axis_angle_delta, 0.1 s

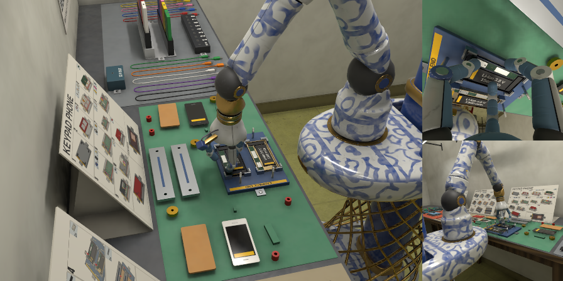R 430 0 38, -1 -14 -99, 0 -99 14, 44, tips 0 -30 147, 26 15 147, -26 15 147. Base. Camera 662 822 768, -18 -77 -62, -97 23 -1

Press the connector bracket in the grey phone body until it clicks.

position: 0.0 0.0 0.1; gripper: 4.4; thumb: 0.0 0.0 0.0; index: 0.0 0.0 0.0; middle: 0.0 0.0 0.0
base: 0.0 0.0 0.0
